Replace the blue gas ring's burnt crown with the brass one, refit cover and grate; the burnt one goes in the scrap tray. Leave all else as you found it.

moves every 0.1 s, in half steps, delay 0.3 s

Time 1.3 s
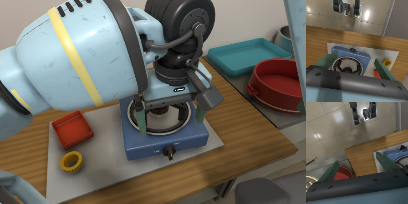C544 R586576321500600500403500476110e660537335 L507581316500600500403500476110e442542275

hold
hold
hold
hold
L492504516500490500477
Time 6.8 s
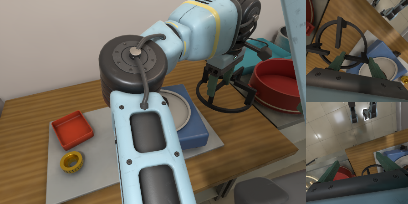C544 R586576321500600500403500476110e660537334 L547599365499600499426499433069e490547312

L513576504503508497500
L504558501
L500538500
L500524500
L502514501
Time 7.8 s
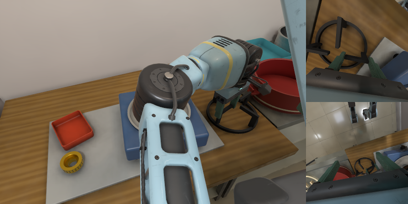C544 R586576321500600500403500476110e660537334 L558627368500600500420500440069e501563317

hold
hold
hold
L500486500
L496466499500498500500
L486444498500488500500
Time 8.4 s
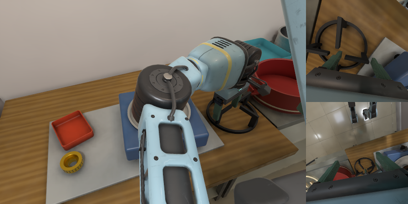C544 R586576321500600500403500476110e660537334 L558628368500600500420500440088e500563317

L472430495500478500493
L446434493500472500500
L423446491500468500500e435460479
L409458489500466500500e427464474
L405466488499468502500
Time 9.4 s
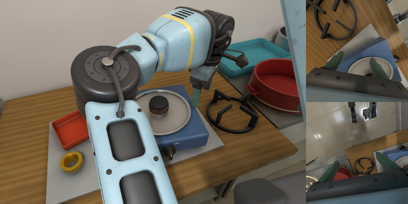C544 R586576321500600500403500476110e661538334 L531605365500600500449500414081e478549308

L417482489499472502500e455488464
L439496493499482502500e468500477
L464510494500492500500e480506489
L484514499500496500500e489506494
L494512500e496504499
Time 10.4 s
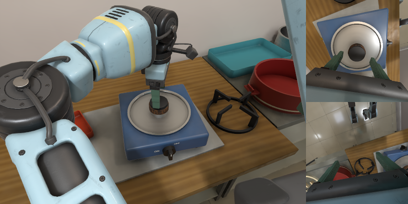C544 R586576321500600499403500476110e661537334 L500601361500600500481500402081e458547296

L498536499
L500534500
L500532500
L500528500
L500520500
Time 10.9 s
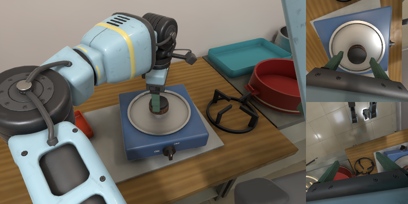C544 R586576321500600500403500476110e660537334 L500606361500600500481500402081e457550296

L500514500500500500460
L500510500500500500460
L500506500500500500460
L500502500500500500460
L500502500500500500490
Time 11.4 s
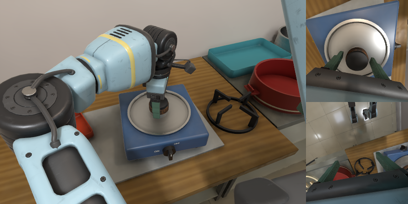C544 R586576321500600500403500476110e660537334 L500613361500600500480500402080e457553297

L500502500500500500490
L500502500500500500490
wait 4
L498484499
L496468501
L480456502500498500500
L459458497500494500500
L428476495500492500500e470490469
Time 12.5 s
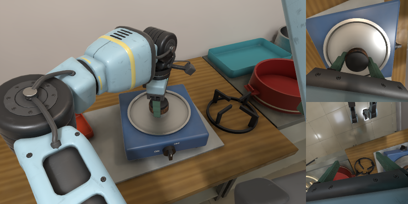C544 R586576321500600500403500476110e660537334 L500613361500600500480500402063e457553297

L407496495500492500500e463500465
L396510495500490500500e459514463
L396514495500490500500e463516465
L395518493500490500500e467514466
L397518493502490501500e471514472
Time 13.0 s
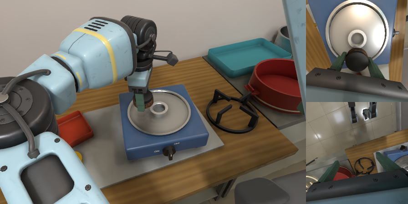C544 R586576321500600500403500476110e661537334 L485606360500600500486500401063e451551291

L396520495502490501500e475518475
L396524495500490500500e481518481
L396524495499488502500
L399524494499488502500
L404524496500490500500
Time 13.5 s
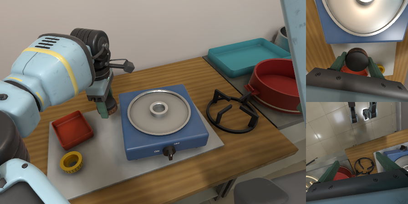C544 R585576321500600500403500476110e661537334 L457612359501600500495500400063e442556282

L413530495500492500500
L442530498502494501500
L471528499
L492518499
L500510500
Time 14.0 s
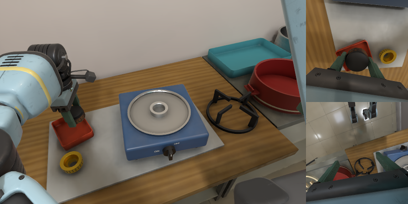C544 R585576321500600500403500476110e661537334 L430620357501600499505499400063e440562281

hold
hold
hold
hold
hold
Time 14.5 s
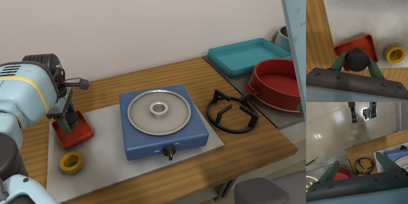C544 R585576321500600500403500476110e661537334 L426626357500600500506500400063e440564281

hold
L502494501
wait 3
L496512499
L494526498
L497532497
L498526499
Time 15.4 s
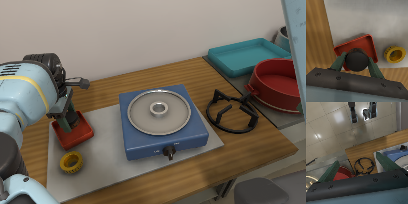C544 R585576321500600500403500476110e660537334 L426625357500600500506500400063e440564281

L500520500
L502512501
L500506500
L501506498500500500514
hold
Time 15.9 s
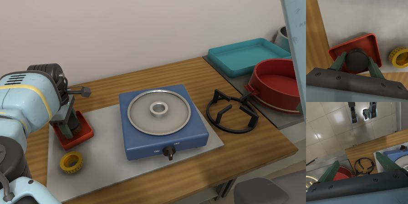C544 R585576321500600500403500476110e660537334 L425633357500600500506500400063e439568281

hold
hold
hold
hold
hold
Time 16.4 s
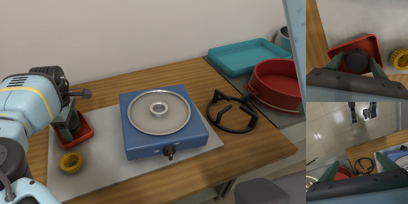C544 R586576321500600500403500476110e661537334 L425635357500600500506500400077e439569281

hold
L498502499
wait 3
L499484502
L500466500
L502450494
Re500500500 L505442485e493466483
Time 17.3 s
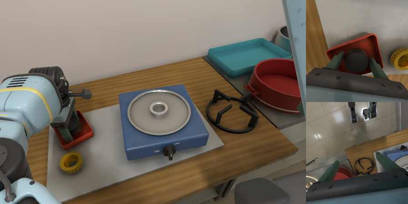C544 R586576321500600500403500476110e661537334 L425635356500600500506500400077e439569281

L513450462
L519466437
L525486418
L528498410
L528508410
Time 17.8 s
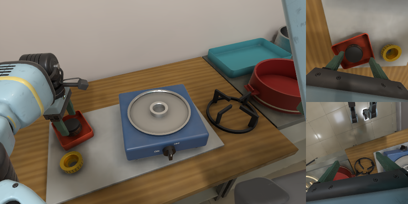C544 R586576321500600499403500476110e660537334 L426623353500600500506500400077e437562276

L528512416
L521518437
L513520462
L506518483
L501512496
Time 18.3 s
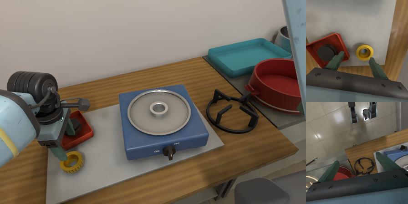C544 R586576321500600499403500476110e661537334 L434622330500600501506501400077e427563252

L500508500
hold
hold
hold
L497514501
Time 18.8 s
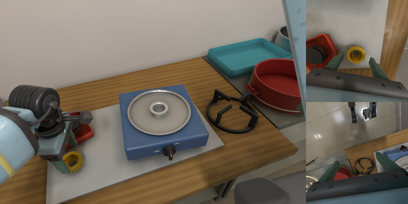C544 R586576321500600500403500476110e661537334 L435626325500600500506500400077e426566248

L495530503e502500507
L495534503
L497530501
L500524500
L500516500500500500460
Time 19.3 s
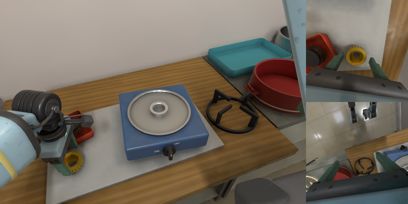C544 R586576321500600500403500476110e661537334 L434630325500600500506500400077e426566248

L500510500500500500460
L500506500500500500460
L500504500500500500490
L500504500500500500490
L500504500500500500490
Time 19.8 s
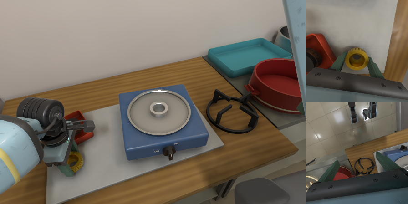C544 R586576321500600500403500476110e660537334 L434635325500600500506500400061e427567249

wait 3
L502488501
L506468502
L525446514
L548434526
L570436538
L580446543e519468557
L584452547e525462563
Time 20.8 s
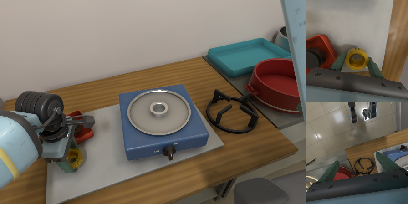C544 R585576321500600500403500476110e660537334 L436629326501600500506500400062e427565250

L586454547
L588458546
L589462548500500500500
L589468548
L591474549e549476569
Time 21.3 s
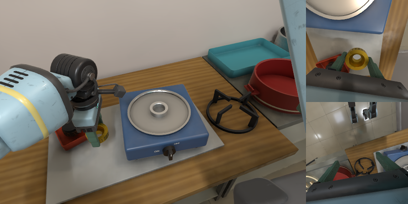C544 R586576321500600500403500476110e660538334 L458615338500600500506500400062e432557265

L591478549e555476569
L591480549e560478566
L587486548
L579492543
L552506528
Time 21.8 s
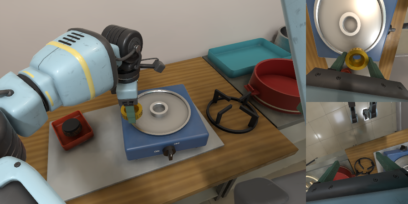C544 R585576321500600500403500476110e660537334 L483607351500600500506500400062e445551284

L527518515
L508518507
L502510501
L501504498
hold
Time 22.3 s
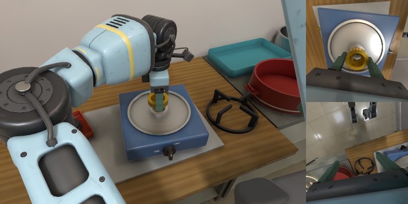C544 R586576321500600500403500476110e660537334 L500607361500600500506500400062e457550296

hold
L498498499
hold
hold
L500510500
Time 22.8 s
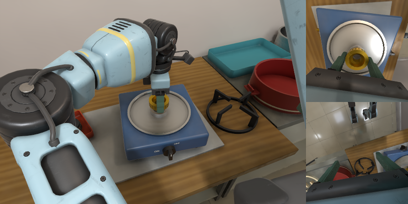C544 R586576321500600500403500476110e660537334 L500609361500600500506500400062e457551297

L499522502
L500522500
L500514500
L500508500
L500508500500500500519
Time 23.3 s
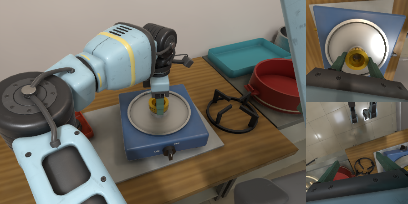C544 R586576321500600500403500476110e660538334 L500612361500600500506500400062e457552297

hold
L500504500
hold
hold
hold
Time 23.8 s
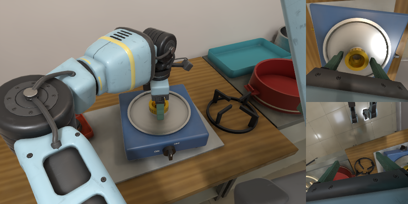C544 R586576321500600500403500476110e660538334 L500614361500600500506500400081e457553297

L500482500
L498464499
L485454499e497474489
L465456499500500500494
L436476496
L413500495
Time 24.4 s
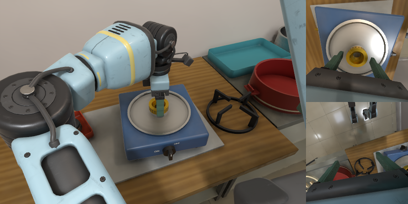C544 R586576321500600500403500476110e660538334 L500609361500600500506500400081e457552297

L399514494
L394520495
L394522495
L392522494e470516469
L394522495e476510471
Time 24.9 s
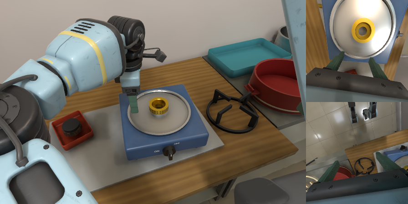C544 R585576321500600500403500476110e661537334 L479606360500600500506500400075e449551289

L394522495
L394522495
L392524494
L399526494
L409528495
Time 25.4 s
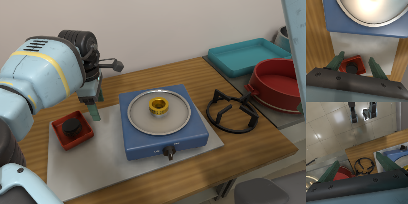C544 R586576321500600500403500476110e661537334 L449612358501600500506500400075e442556282

L434530497
L460528499
L483518501
L497512501
hold
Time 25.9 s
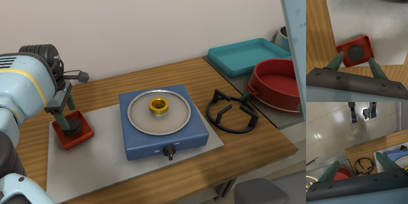C544 R585576321500600500403500476110e661537334 L426620356501600500506500400075e440562280

L500502500
hold
hold
L502516501
L502530501
L500530500
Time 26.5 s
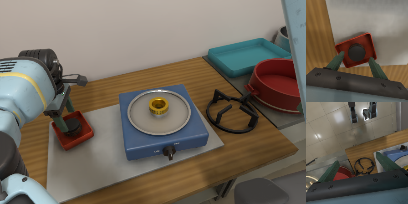C544 R586576321500600500403500476110e660537334 L425622357500600500506500400075e440563281

L500522500500500500460
L500512500500500500460
L500506500500500500460
L500504500500500500490
L500504500500500500490
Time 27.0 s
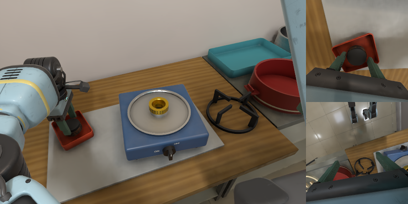C544 R586576321500600500403500476110e660537334 L425628357500600500506500400058e440566281

L500504500500500500490
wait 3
L502486501
L506468502
Re500500500 L527448502e501470496
L554440503e502466494
L581448504e503470497
L596460504e506472500
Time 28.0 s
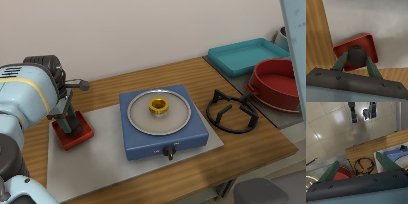C544 R585576321500600499403500476110e660537334 L425626357500600500506500400055e440565281

L601466506
L604468505
L604468505
L604468505
L604468505e529472526
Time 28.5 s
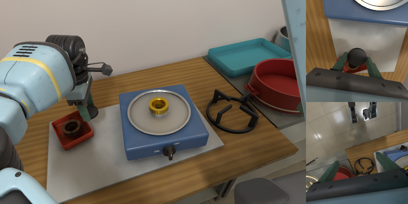C544 R585576321500600500403500476110e660537334 L447613358500600500506500400055e441557281

L604468505
L606470505
L603470507
L595476506
L583484504
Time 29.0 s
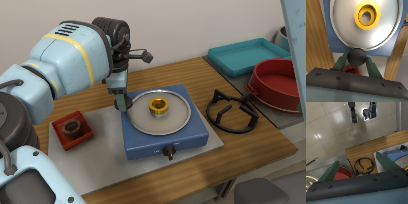C544 R586576321500600500403500476110e660537334 L475605360500600500506500400055e448551287

L556502502
L529516501
L510518501
L502512501e502498501
L500504500
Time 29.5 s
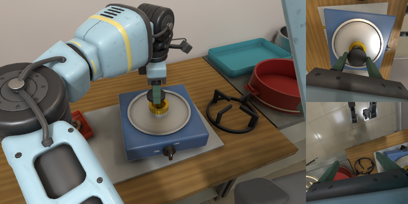C544 R586576321500600500403500476110e660537334 L499600361500600500506500400055e458548296

hold
hold
hold
L500510500
L498520499
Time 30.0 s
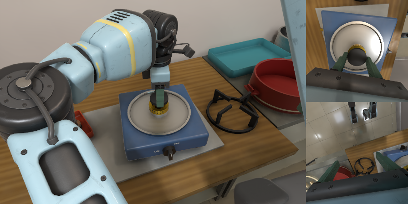C544 R586576321500600500403500476110e660538334 L500603361500600500506500400055e458548296

L498520499
L499512502
L500508500
L500506500500500500519
hold
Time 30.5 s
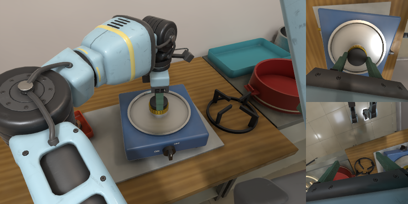C544 R585576321500600500403500476110e660538334 L500607361500600500506500400055e458550296

hold
hold
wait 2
L502484501500502500500
L506468500500508500500
L527464502500518500500
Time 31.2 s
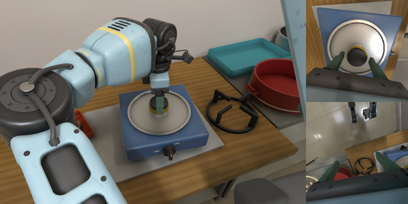C544 R586576321500600500403500476110e660538334 L500608361500600500506500400074e458550297

L547470505500526500513
L565486509500532500500
L573504509500536500500
L575516510500536500500
L575520510500536500500e548506528
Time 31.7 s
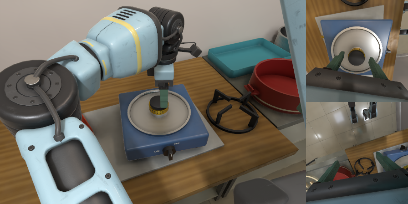C544 R586576321500600500403500476110e660538334 L505601362500600500494500400078e461548298

L575522508500536500500e551508530
L575522510500534500500e554510528
L575522510500534500500
L573522509501536498500
L573522509501536498500
